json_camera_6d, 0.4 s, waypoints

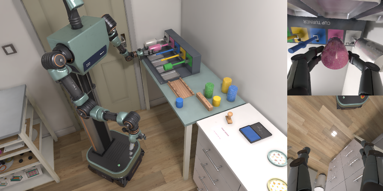R -37 300 1246, 10 74 66, 47 -62 62, 126, tips 0 -75 146, 12 74 147, -12 74 147. L 72 -441 2017, 93 -32 15, -33 -60 73, 53, tips 0 36 145, 12 -34 146, -12 -34 147. Base. Camera 1976, -10 -74 -66
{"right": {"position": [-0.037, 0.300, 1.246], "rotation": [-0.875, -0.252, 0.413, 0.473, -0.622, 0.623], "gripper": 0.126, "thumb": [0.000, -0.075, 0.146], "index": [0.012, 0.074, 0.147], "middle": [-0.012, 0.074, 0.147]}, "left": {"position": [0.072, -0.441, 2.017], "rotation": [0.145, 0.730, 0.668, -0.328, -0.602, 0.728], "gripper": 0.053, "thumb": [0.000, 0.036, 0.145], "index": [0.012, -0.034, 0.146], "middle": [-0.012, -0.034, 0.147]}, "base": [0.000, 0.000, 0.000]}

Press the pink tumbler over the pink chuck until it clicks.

{"right": {"position": [-0.039, 0.301, 1.245], "rotation": [-0.875, -0.251, 0.414, 0.473, -0.623, 0.623], "gripper": 0.126, "thumb": [0.000, -0.075, 0.146], "index": [0.012, 0.074, 0.147], "middle": [-0.012, 0.074, 0.147]}, "left": {"position": [0.076, -0.442, 2.018], "rotation": [0.146, 0.730, 0.668, -0.325, -0.603, 0.729], "gripper": 0.039, "thumb": [0.000, 0.003, 0.135], "index": [0.012, -0.006, 0.138], "middle": [-0.012, -0.006, 0.138]}, "base": [0.000, 0.000, 0.000]}
